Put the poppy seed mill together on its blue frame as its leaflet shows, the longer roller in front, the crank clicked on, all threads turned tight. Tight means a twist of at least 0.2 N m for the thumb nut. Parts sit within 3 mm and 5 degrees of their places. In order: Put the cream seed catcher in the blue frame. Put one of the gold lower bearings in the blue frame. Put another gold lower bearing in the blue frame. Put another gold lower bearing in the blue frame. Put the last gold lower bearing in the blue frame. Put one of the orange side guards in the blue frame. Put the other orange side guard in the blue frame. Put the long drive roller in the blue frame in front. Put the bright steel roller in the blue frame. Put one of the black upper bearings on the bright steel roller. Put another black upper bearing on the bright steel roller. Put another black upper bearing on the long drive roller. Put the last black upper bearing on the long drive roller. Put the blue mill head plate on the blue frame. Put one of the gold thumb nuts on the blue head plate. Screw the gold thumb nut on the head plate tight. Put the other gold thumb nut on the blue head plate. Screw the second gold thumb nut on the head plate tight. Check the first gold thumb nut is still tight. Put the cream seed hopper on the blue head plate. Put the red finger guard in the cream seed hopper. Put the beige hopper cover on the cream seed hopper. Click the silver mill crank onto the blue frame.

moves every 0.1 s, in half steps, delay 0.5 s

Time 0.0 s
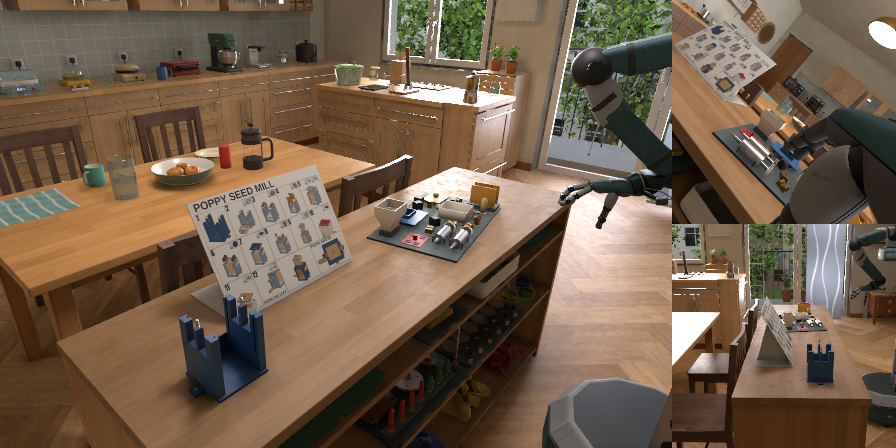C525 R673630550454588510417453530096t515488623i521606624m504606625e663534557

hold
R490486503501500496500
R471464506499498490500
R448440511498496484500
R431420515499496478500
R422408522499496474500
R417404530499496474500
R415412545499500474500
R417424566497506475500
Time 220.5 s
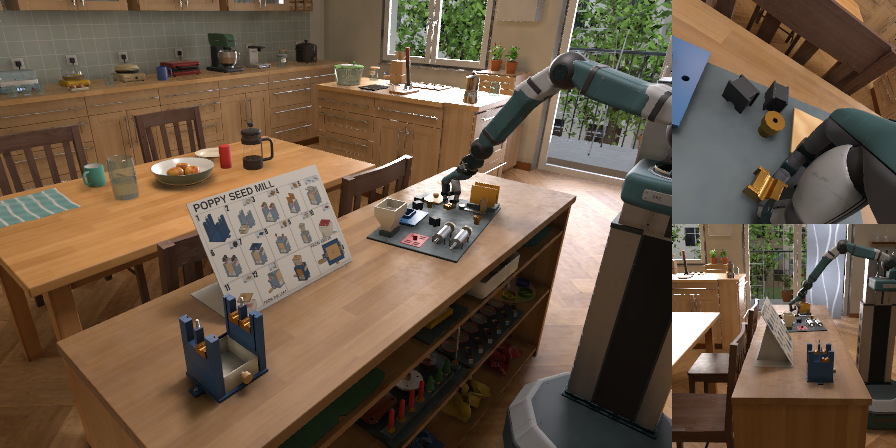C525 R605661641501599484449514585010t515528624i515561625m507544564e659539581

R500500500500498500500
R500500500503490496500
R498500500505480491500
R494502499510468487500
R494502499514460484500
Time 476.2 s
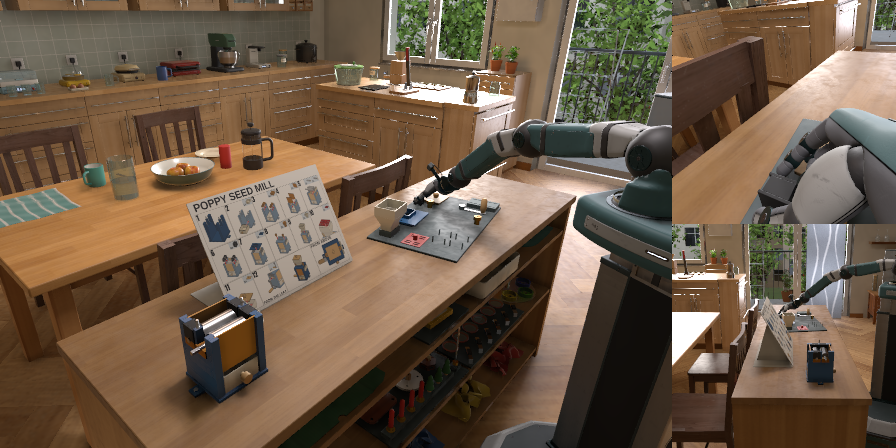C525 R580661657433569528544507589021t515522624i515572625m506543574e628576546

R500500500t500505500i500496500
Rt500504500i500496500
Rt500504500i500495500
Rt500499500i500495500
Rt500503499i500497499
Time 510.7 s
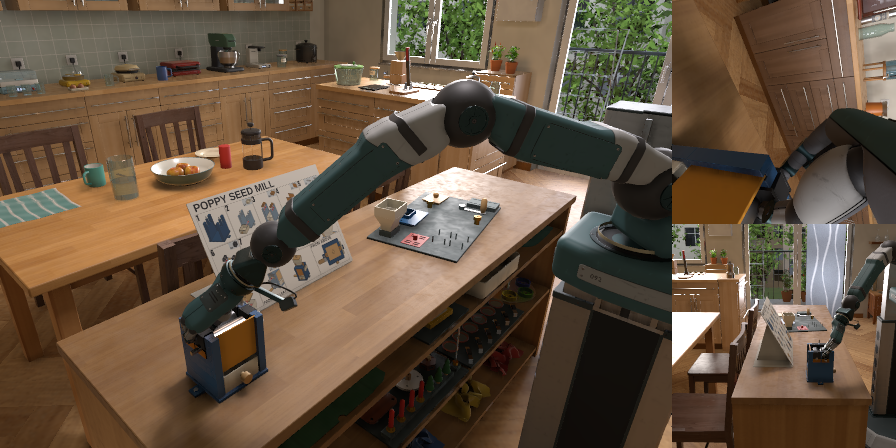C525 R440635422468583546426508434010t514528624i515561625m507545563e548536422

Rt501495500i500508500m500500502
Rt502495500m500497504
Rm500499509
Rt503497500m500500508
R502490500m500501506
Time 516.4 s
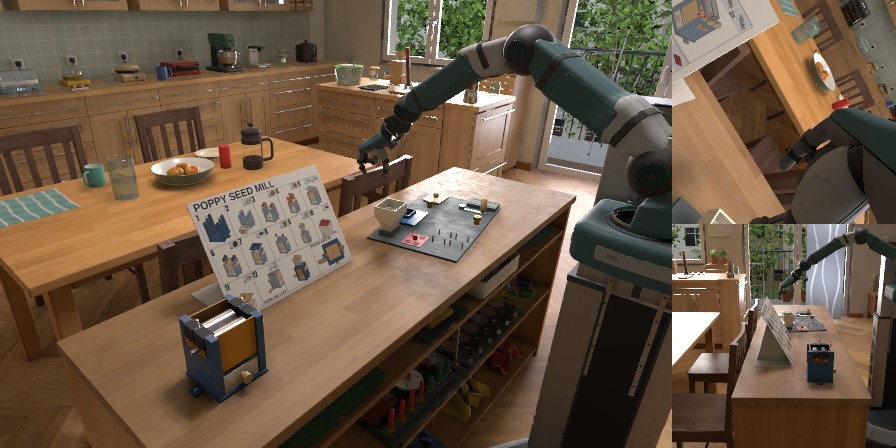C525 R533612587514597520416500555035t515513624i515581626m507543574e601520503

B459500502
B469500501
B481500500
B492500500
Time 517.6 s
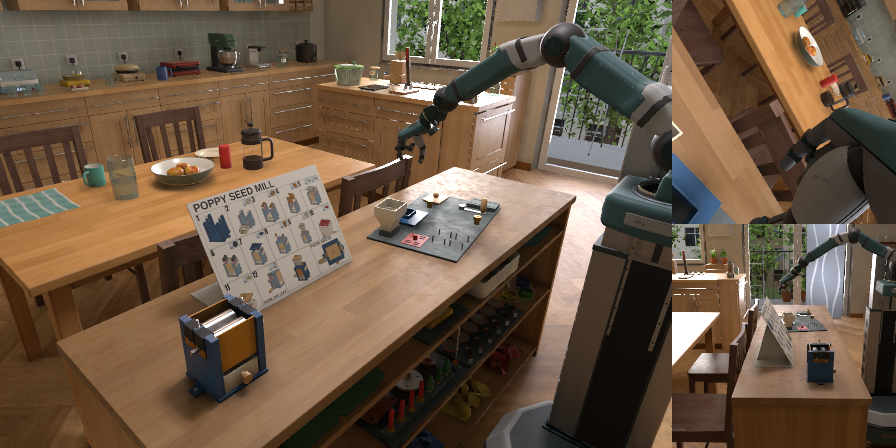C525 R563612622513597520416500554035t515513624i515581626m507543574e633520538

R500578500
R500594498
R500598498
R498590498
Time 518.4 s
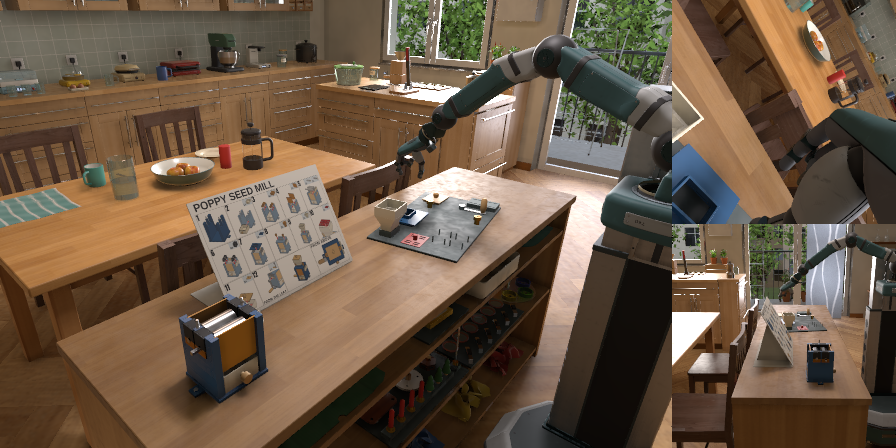C525 R564628622514597520416501554035t515513624i515581626m507543574e630528542

hold
hold
R500524498500500500500
R501548494
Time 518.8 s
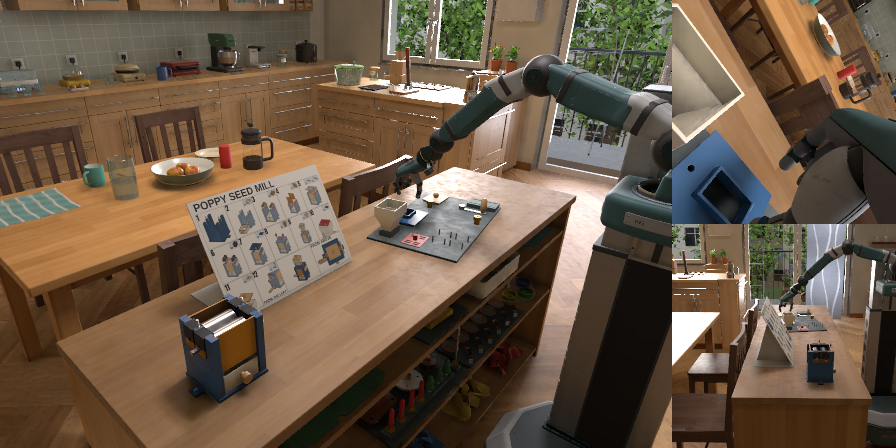C525 R563644622513597520416500554035t515513624i515581626m507543574e627538545

R499556494
R501552496
R502542498
R500528500
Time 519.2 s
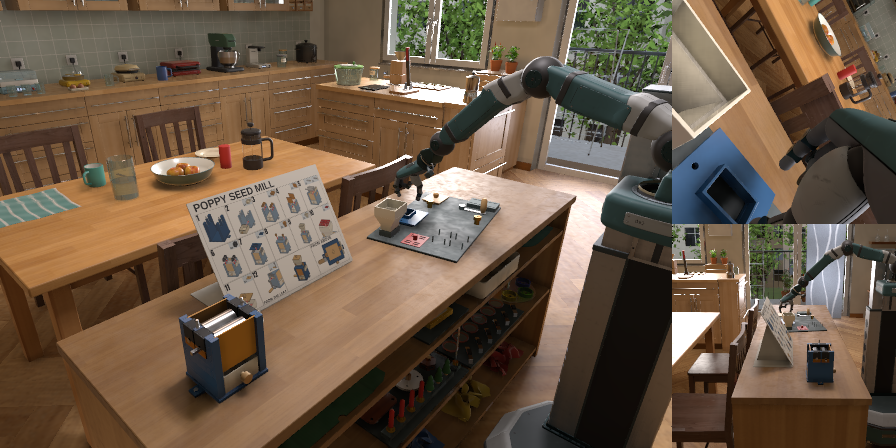C525 R564645621513597521416500554035t515513624i515581626m507543574e627538545

R500514500
R500506498
hold
hold
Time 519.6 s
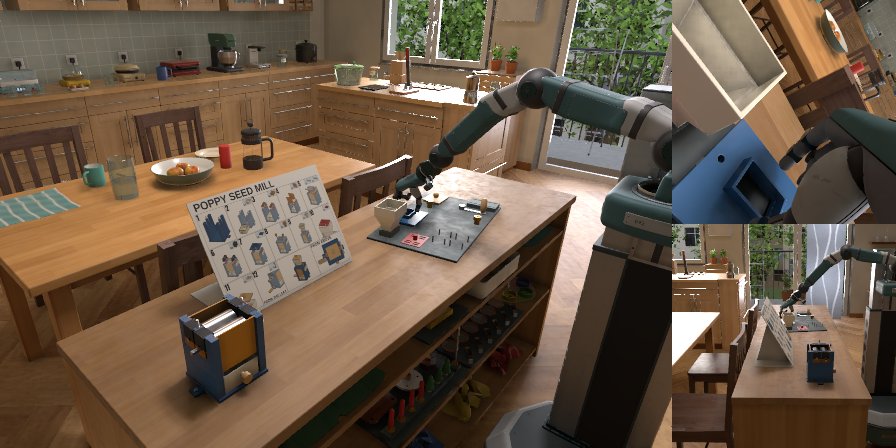C525 R564656620513597520415500553035t515513624i515581626m507543574e626546546

Rt500505500i500495500
hold
hold
Rt501504500i501495500
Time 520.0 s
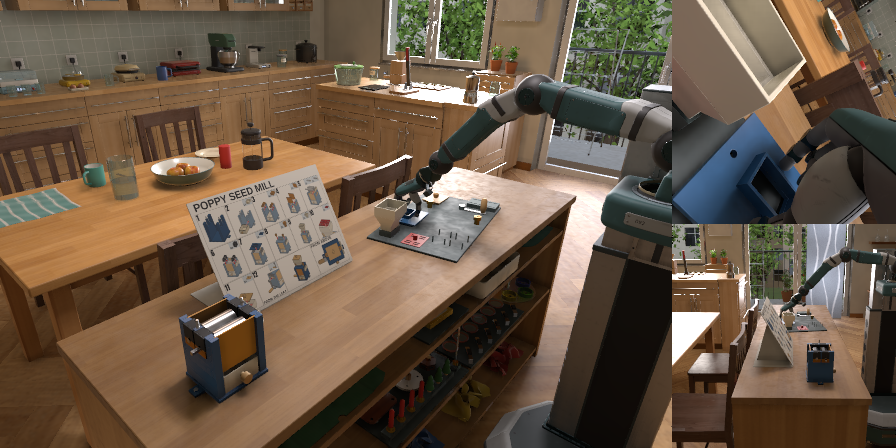C525 R564659620513597521415500553034t515513624i515581625m507543574e625549547

Rt501504500i501494500
Rt501504500
Rt500504500i500494500
Rt500504500i500494500
Rt500504500i500494500
Rt501499500i501493500
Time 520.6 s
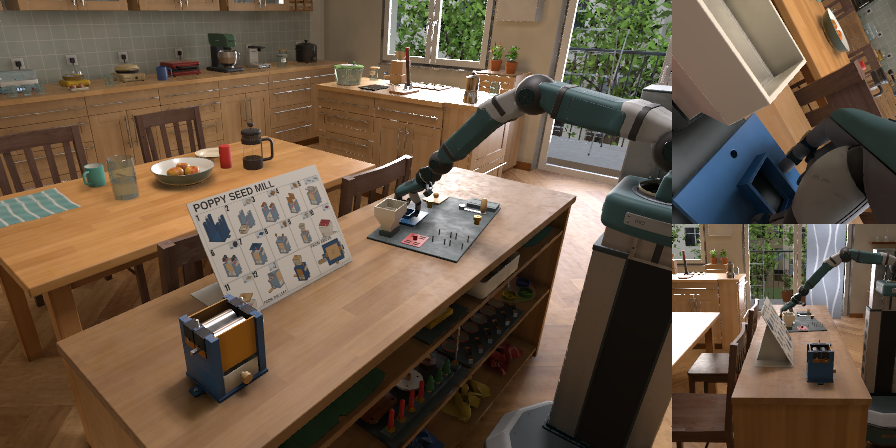C525 R563659620513597521415500553029t514517624i515577626m507543574e625549547

Ri501493500
Ri501492499
Ri500491499
Rt500506499i501491498
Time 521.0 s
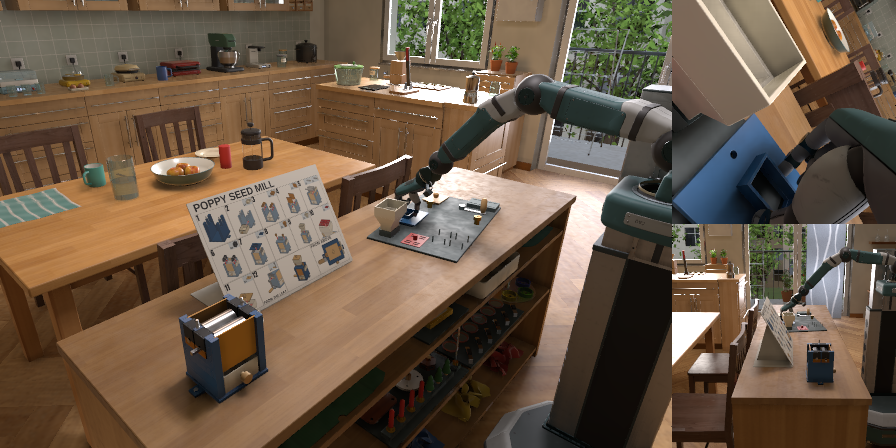C525 R563659620513597521415499553023t514520624i515573626m507543574e625549547

Rt501516497i502484495m500500497
Rt502525494i504476491
Rt502526493i504475491m500500497
Rm500500497
Rm500500497
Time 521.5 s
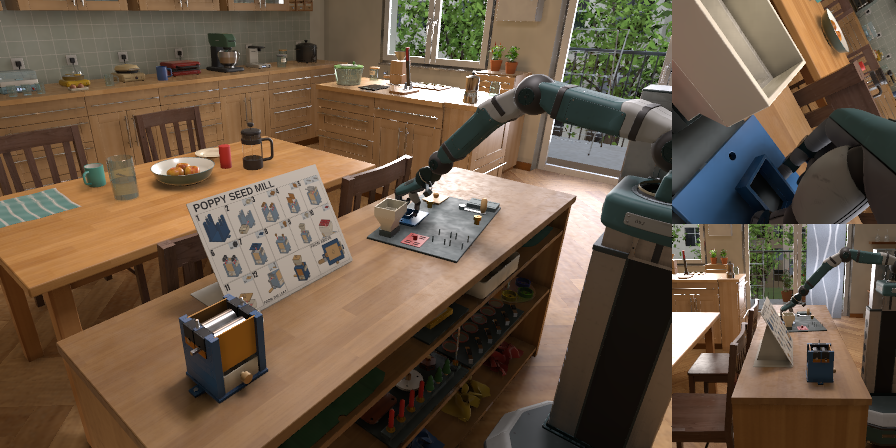C525 R563659620513597521415499553022t515518624i515567626m507543574e625549547

Rm500500497
R502500500
R502490500m500500497
R502476500t502522495i504478493m500500497
R500460500t501519496i503481494m500500497
R500462500t502522495i504478493m500501498
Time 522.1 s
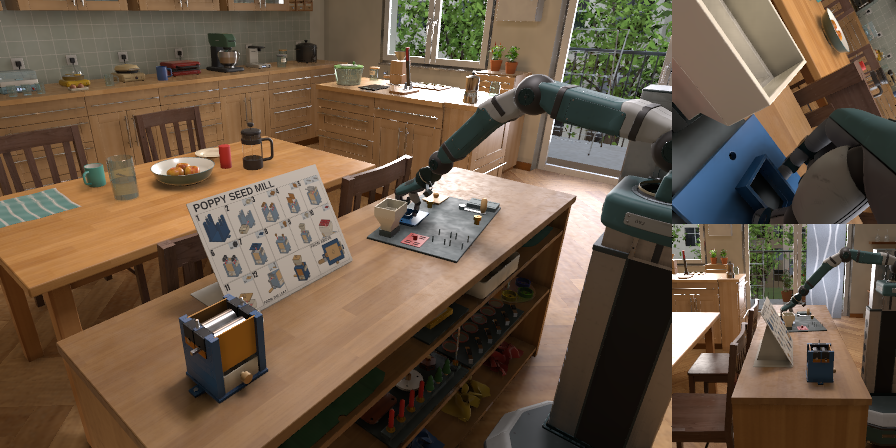C525 R563659620513597521415499553019t515521624i515566625m507544569e625549547

R500478500t502524494i504476492m500501498
Rt502526493i504475491
hold
hold
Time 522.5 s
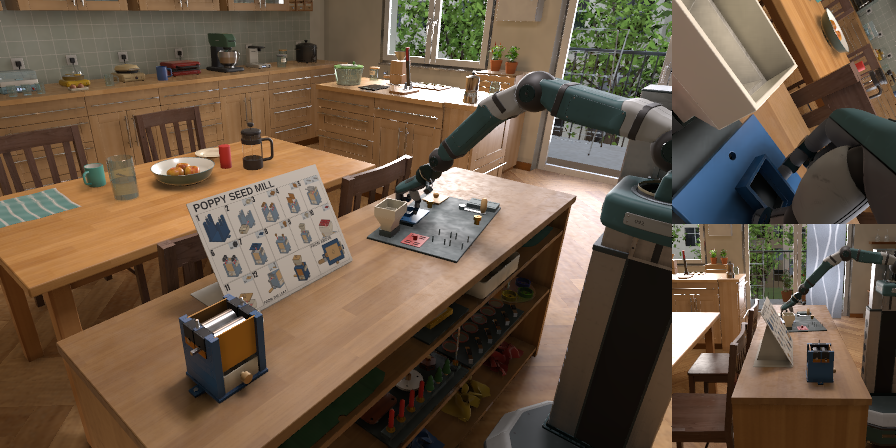C525 R564656620513597521415500553020t515521624i515566625m507544565e626547546

R500472500
R500440500
R500408500
R502388498
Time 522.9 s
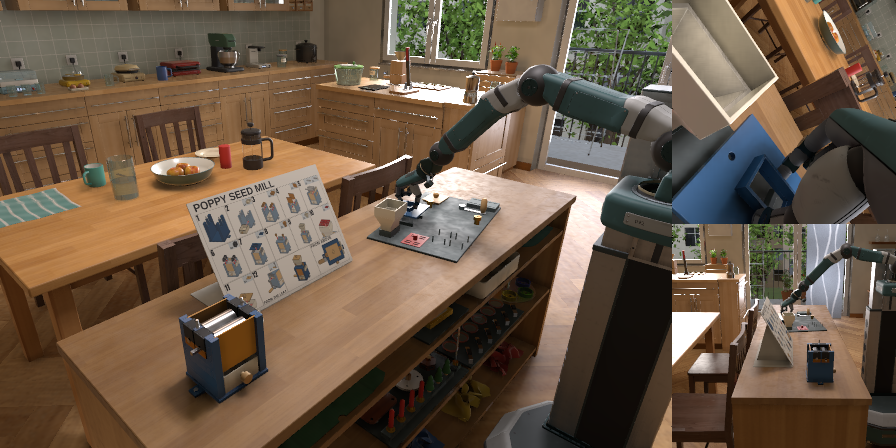C525 R564652621513597521415500553020t515521624i515566625m507545563e626543546

R502372498
R510368497
R536376491500504500500
R565392482500506500500
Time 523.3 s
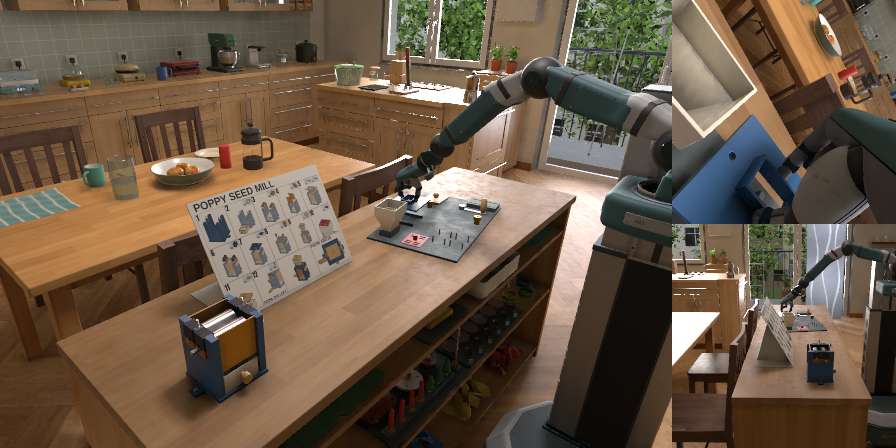C525 R564644621513597521415500553020t515521624i515566625m507545563e627539545

R596426474500510500500
R619460469500514500500
R621484467500514500500
R613496470500514500500
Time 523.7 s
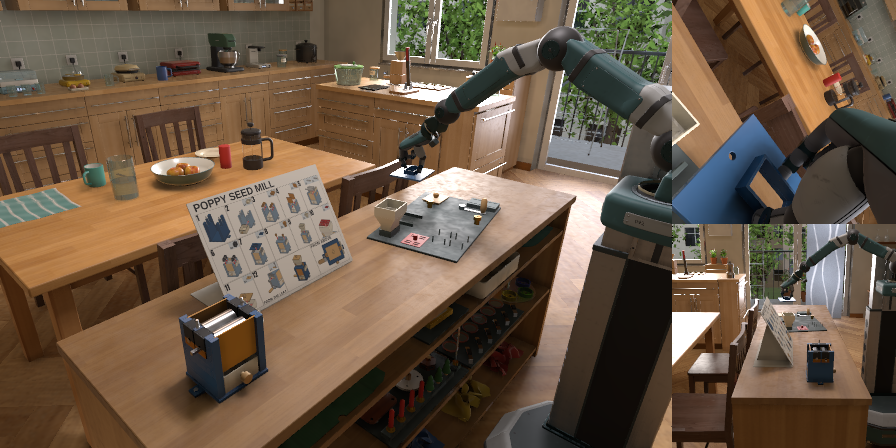C525 R565617620513597521416499554020t515521624i515566625m507545563e632522539

R590500477500512498500
R565500484500508498500
R535500493
hold
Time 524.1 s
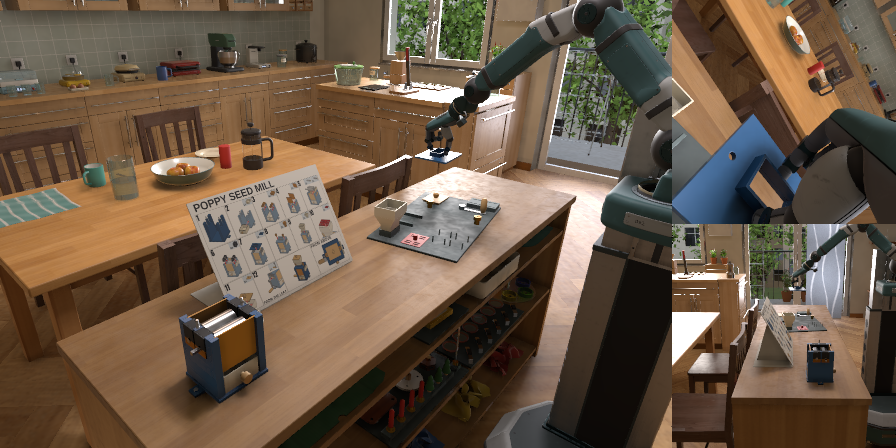C525 R587603614514597521420498561020t515521624i515566625m507545563e644503530

hold
hold
hold
hold
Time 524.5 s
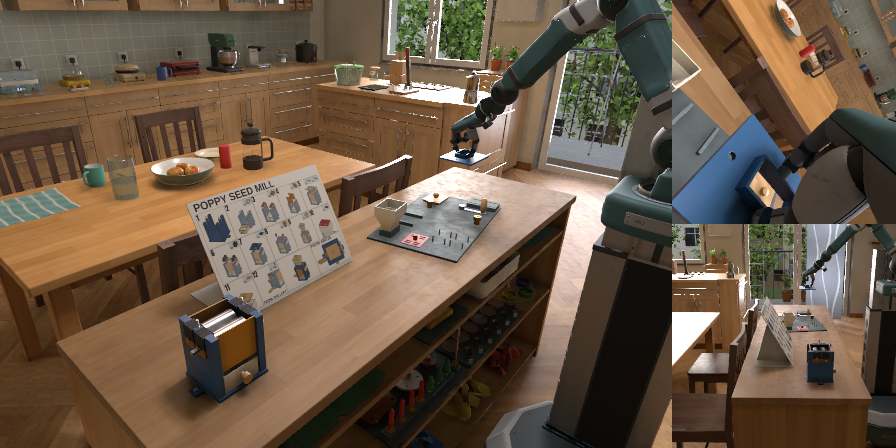C525 R603603609515597521425497566020t515521624i515566625m507545563e654495524

B501500500
B504500500
B509500500
R500498498 B515500500
B520500500
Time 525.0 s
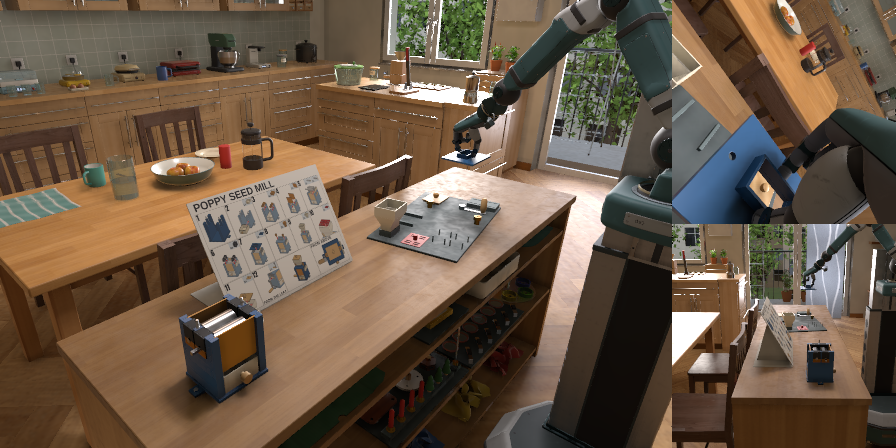C525 R604603609515597520425498566020t515521624i515566625m507545563e654494524

B524500500
B529500499
B534500499
B538500499
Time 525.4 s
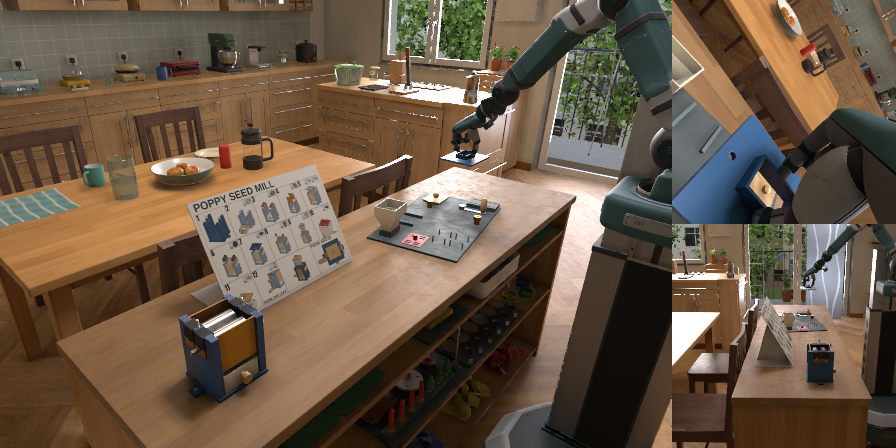C525 R602603607515597520425498566020t515521624i515566625m507545563e653494523

B542500500
B546500499
B550500499
B554500499
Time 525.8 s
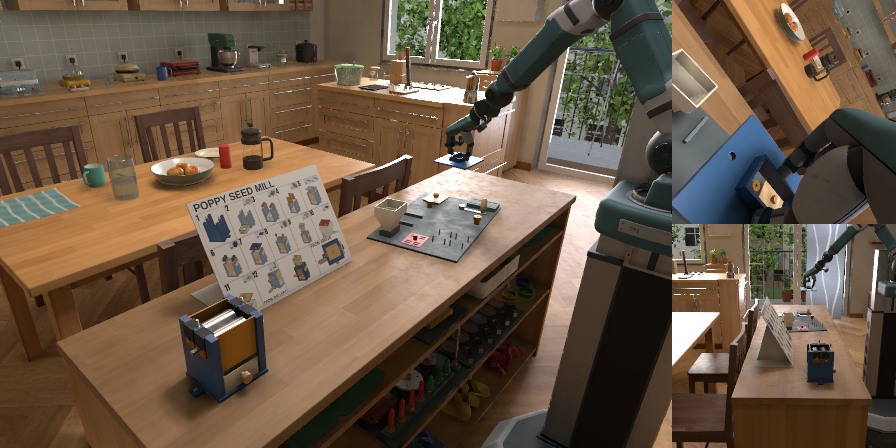C525 R595603599515597520425498566020t515521624i515566625m507545563e646494515

B557500499
B561500499
B563500499
B566500499
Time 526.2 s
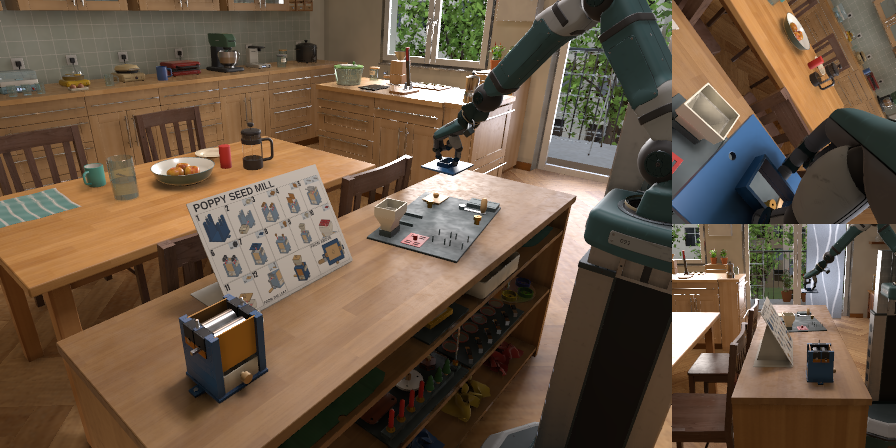C525 R582603584515597520425498566020t515521624i515566625m507545563e634494501

B567500499
B569500499
B571500499
B573500499
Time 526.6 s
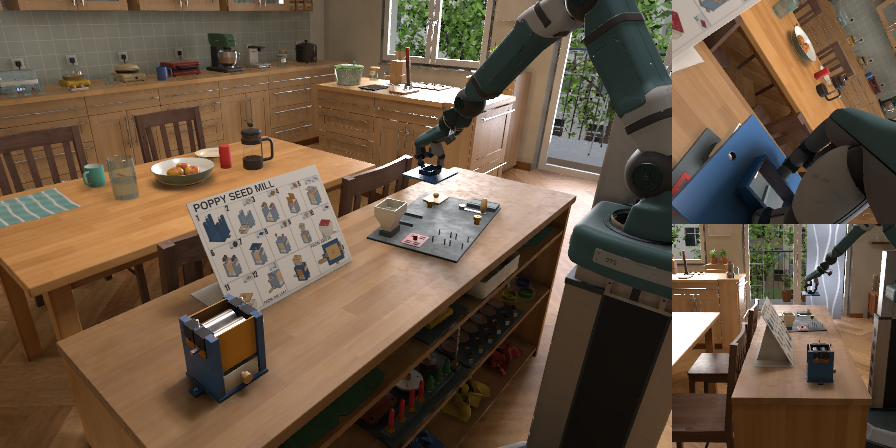C525 R566603565515597520425498566020t515521624i515566625m507545563e617494483

B573500499
B573500499
B574500499
B574500499
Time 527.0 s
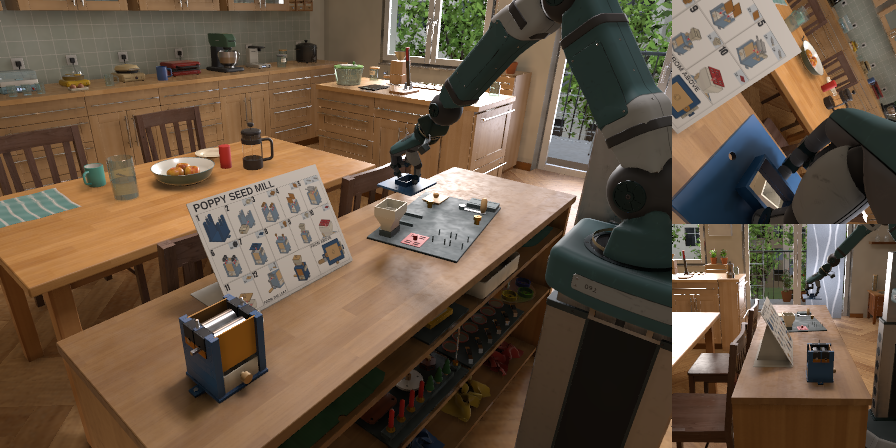C525 R546603543515597520426498567020t515521624i515566625m507545563e598494461

B574500499
B573500499
B571500499
B569500499
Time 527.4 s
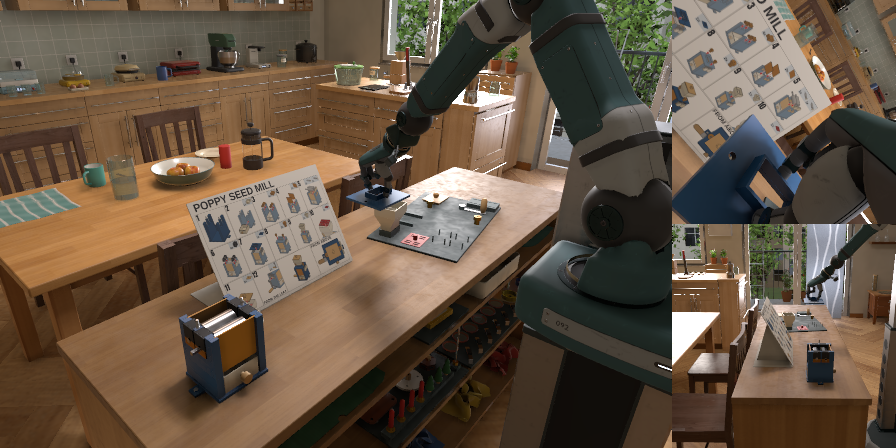C525 R524603519516597520426498567020t515521624i515566625m507545563e576494437

B568500499
B566500499
B564500499
B560500499
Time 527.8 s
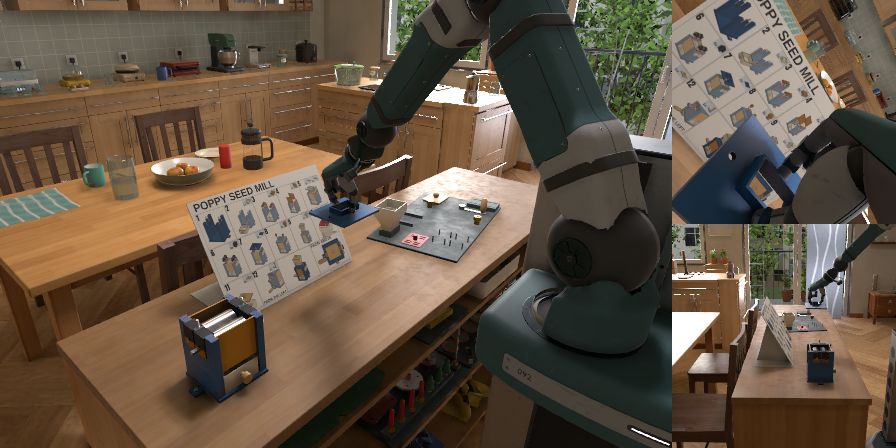C525 R503603495516597520426498567020t515521624i515566625m507545563e554494413

B557500499
B554500499
B551500499
B548500499
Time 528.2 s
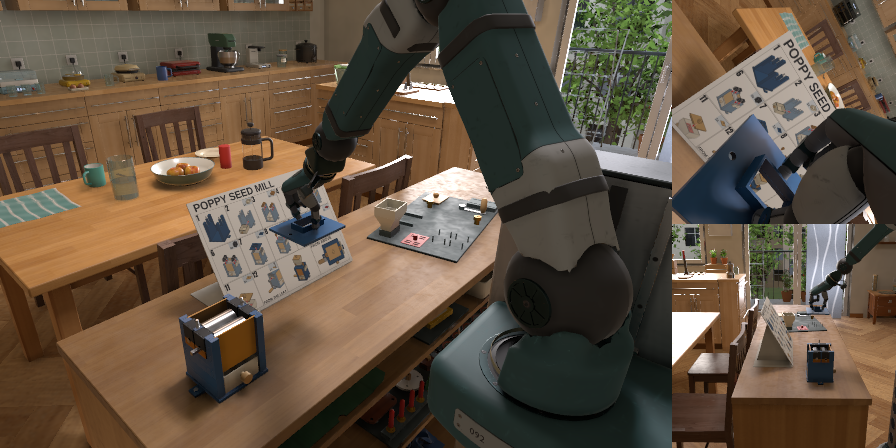C525 R483603474516597520426498567020t515521624i515566625m507545563e534494391

B543500500
B538500500
B534500500
B530500499
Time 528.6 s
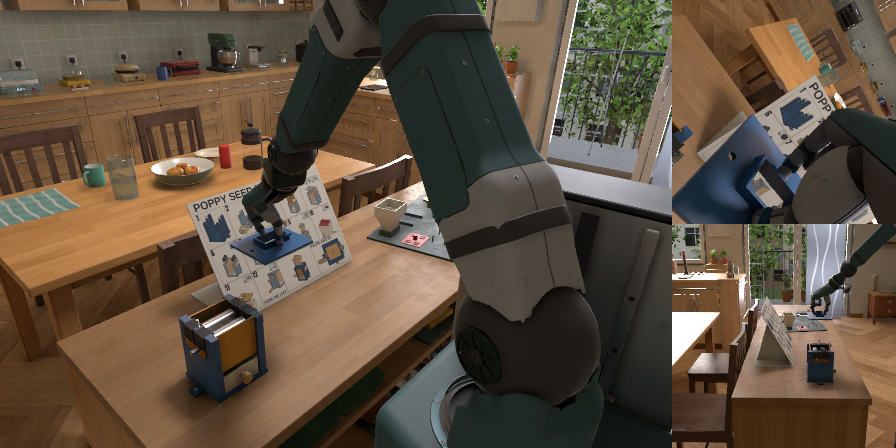C525 R466603456516597520426498567020t515521624i515566625m507545563e517494372

B525500499
B521500500
B516500500
B511500500
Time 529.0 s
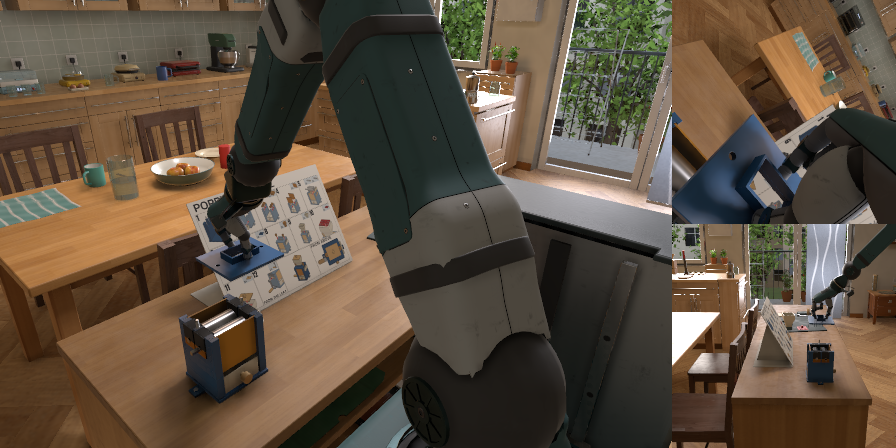C525 R454603442516597520426498568020t515521624i515566625m507545563e504494358

hold
hold
hold
R500518500498500498500
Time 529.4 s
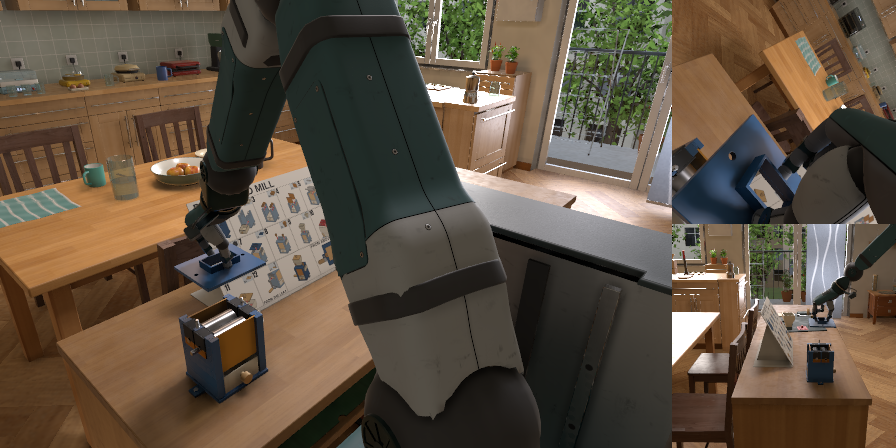C525 R447603435516597520426498568020t515521624i515566625m507545563e496494349

R498538498496498497500
R498542500496498497500
R500534500
R502518498500500500500
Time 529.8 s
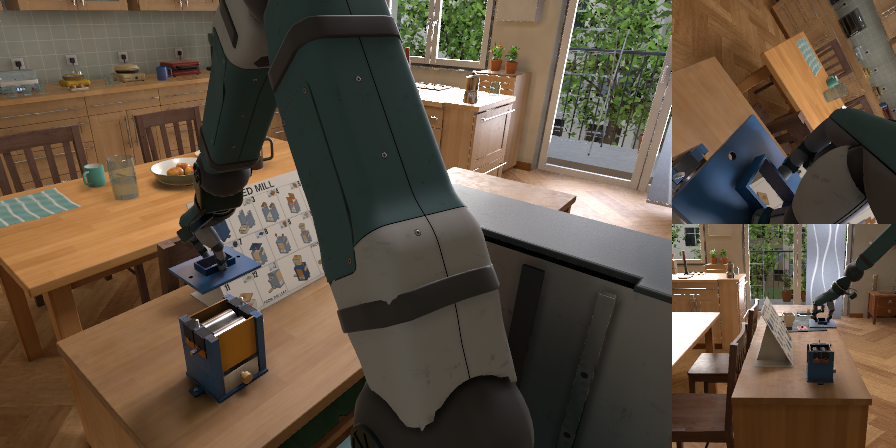C525 R446603433516597520426498568020t515521624i515566625m507545563e494494347

R500504500
R500500500
hold
R500498500
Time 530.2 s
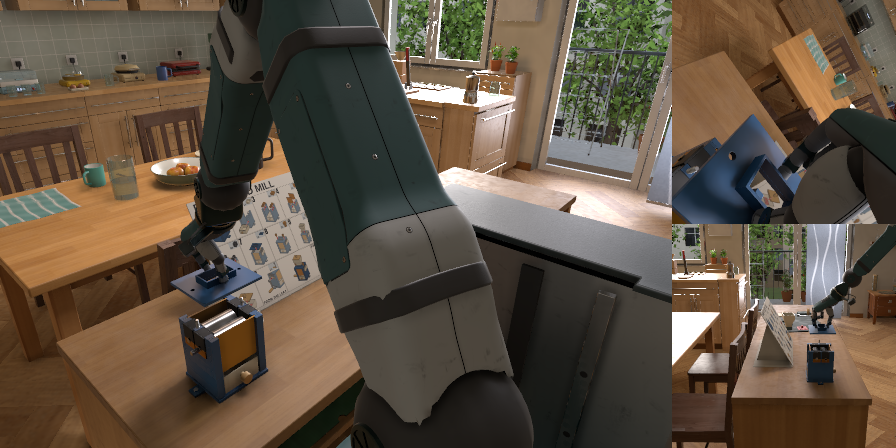C525 R446611433517597518426501567020t515521624i515566625m507545563e492497351

R499498504
R499498508502500500500
hold
hold
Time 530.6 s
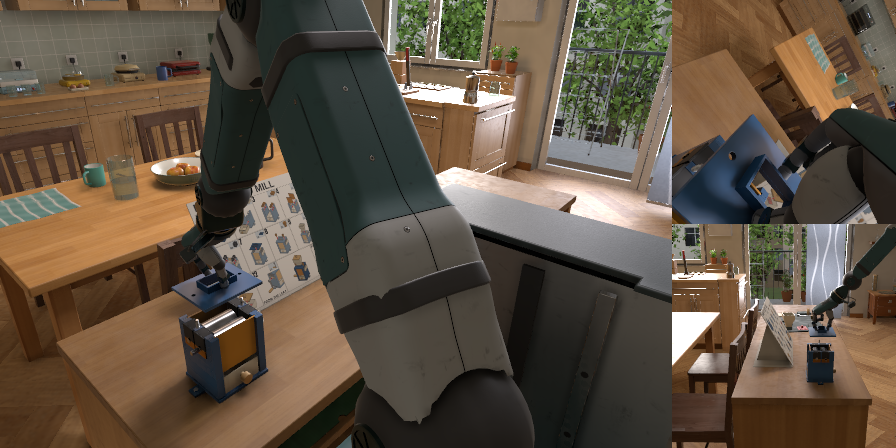C525 R446612433517597518426501567020t515521624i515566625m507545563e491498352

hold
R498508500
R498518500
R500522500
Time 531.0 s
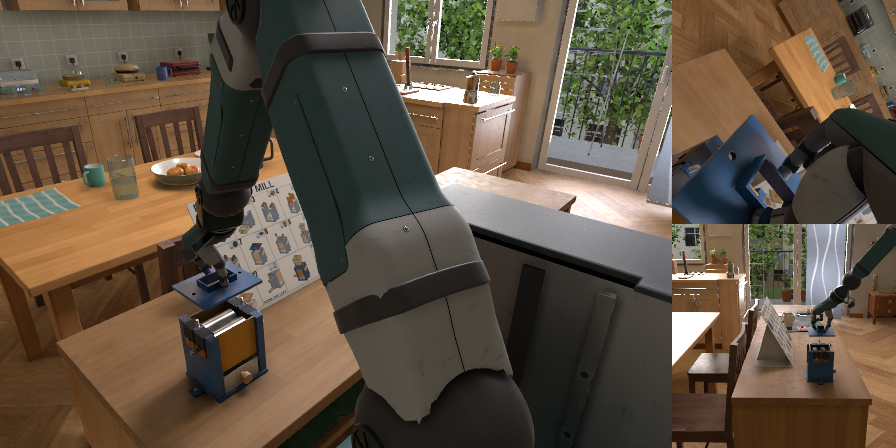C525 R446612434517597519426500567020t515521624i515566625m507545563e491499353

R500522498
R500522498500502502500
R500522498
R500520500
R500520500
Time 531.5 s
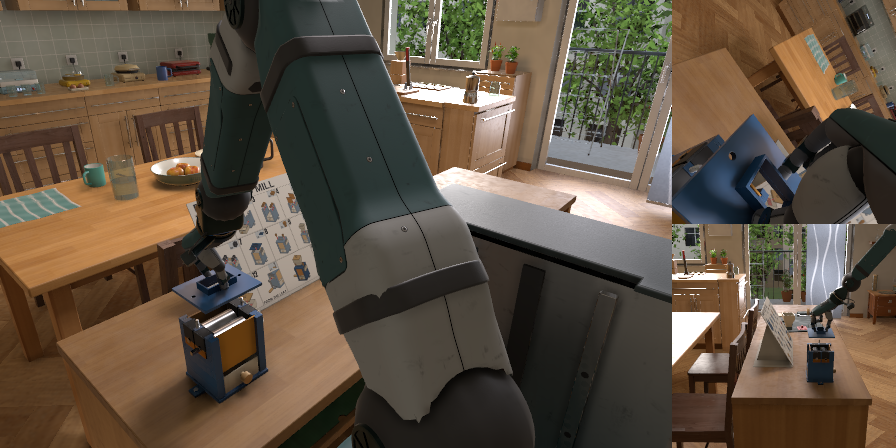C525 R445614434517597519426500567020t515521624i515566625m507545563e490500354

R500518500
R500516500
R500514500
R500512498
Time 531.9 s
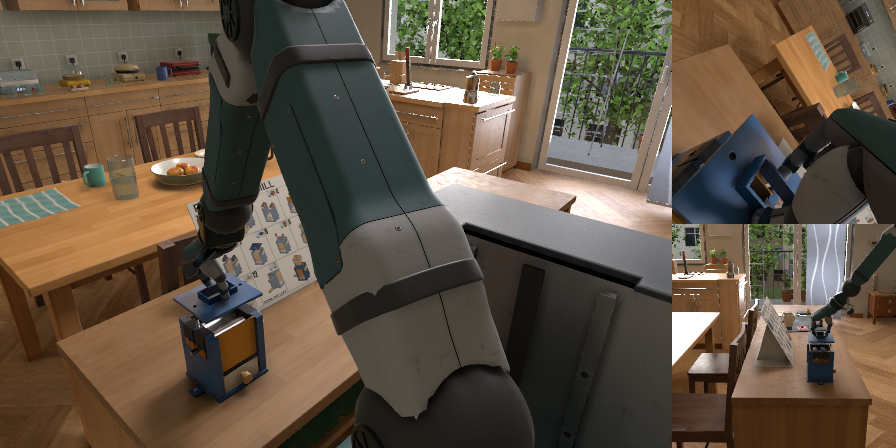C525 R445620434517597519426500568020t515521624i515566625m507545563e489502356

R500510498
R500510500
R500506500
hold
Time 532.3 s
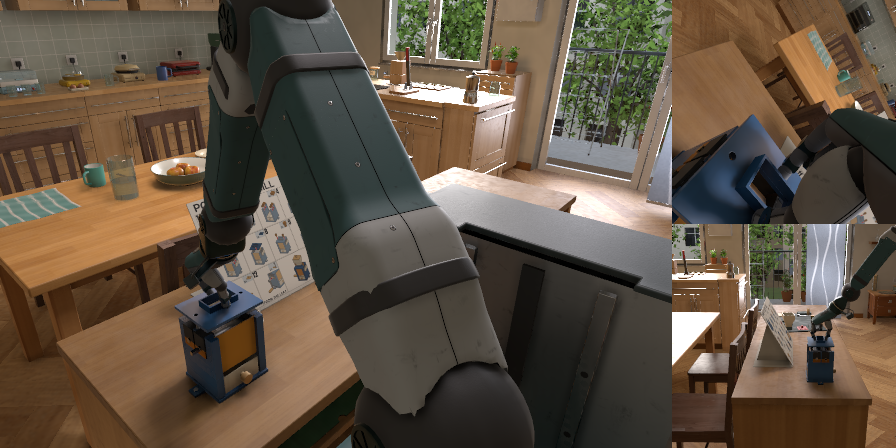C525 R445624434517597519426500568020t515521624i515566625m507545563e488505358

hold
R500504500
R500510500
R500510500
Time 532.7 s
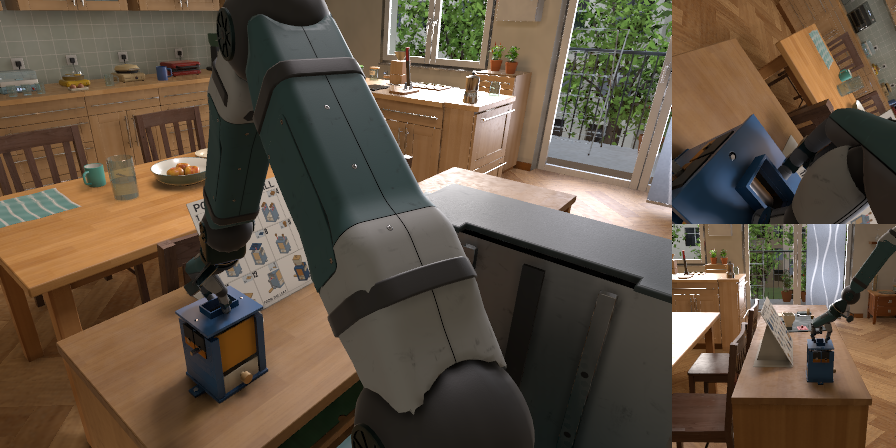C525 R445627434517597519426500568020t515521624i515566625m507545563e487506359

R500506500
hold
R500500500
hold
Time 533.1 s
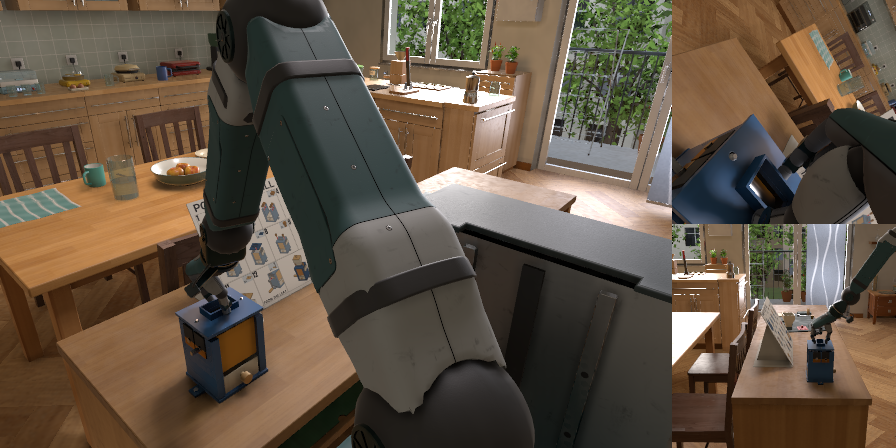C525 R445628434517597519426499568020t515521624i515566625m507545563e487507360

hold
R502502500t501513498i502487497
Rt501500500i500499500
Rt500498500i500502500
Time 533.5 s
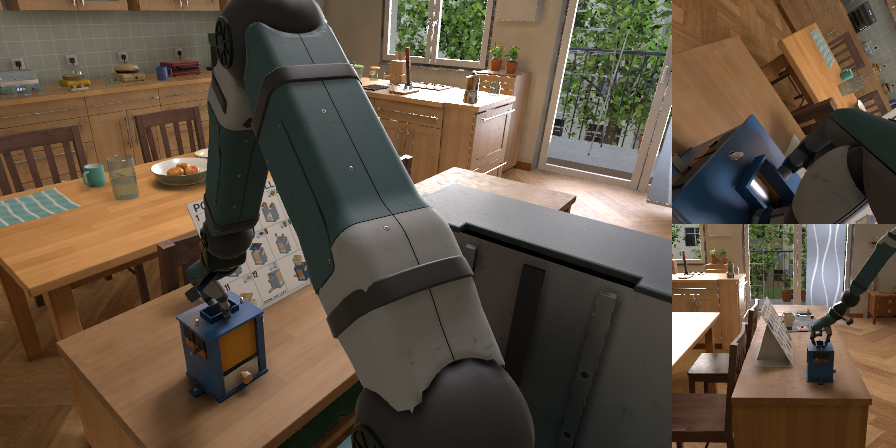C525 R445629434516597519426499568020t515520624i515566626m507545563e487508361

Rt500496500i500504500
Rt500491500i500513500m500499503
Rt500489500i500515500m500499506
Rt500491500i501514499m499499507
Ri501509499m499500506
Rt501498500m500500505
Rt501508500i500494500
Rt502523497i501478498m500501500
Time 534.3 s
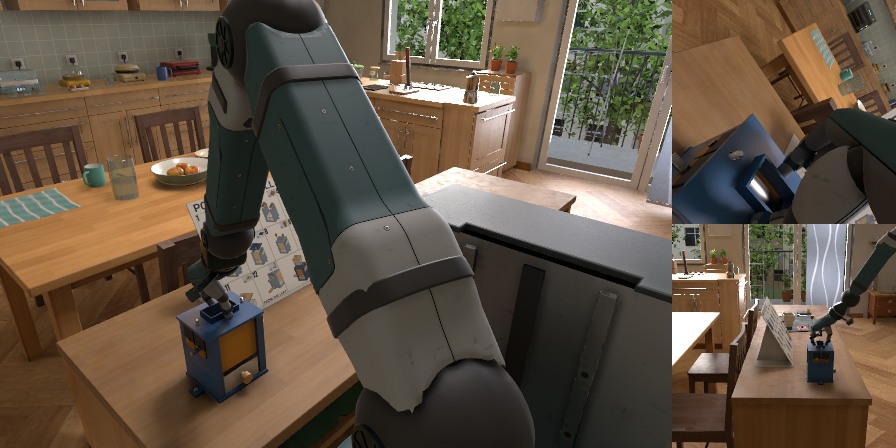C525 R445629434517597519426499568027t515516624i515572626m507544564e487508361

Rt503537492i503465493m500500497
Rt504536490i504466490
Rt500490502i499513502m500500503
Rt500488502i498516502
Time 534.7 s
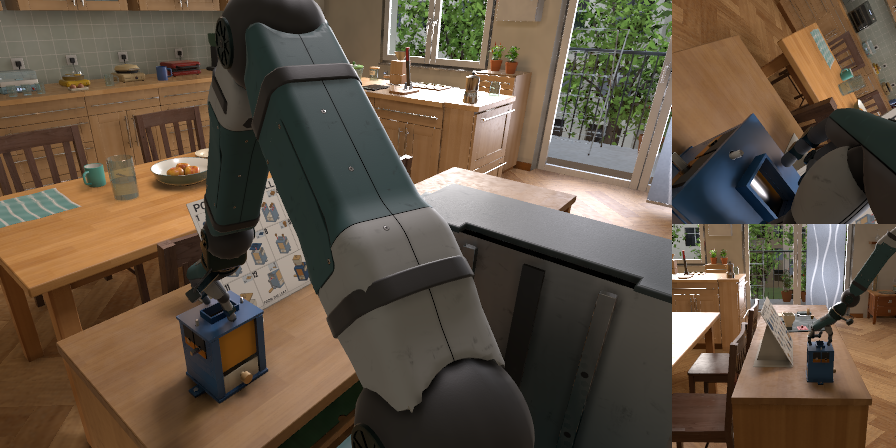C525 R445629434517597519426500568042t514508624i515586625m506543572e487508361

Rt500487501i498517501
R498502500t500490500i499507500
Ri500499500
R500492498i500496500
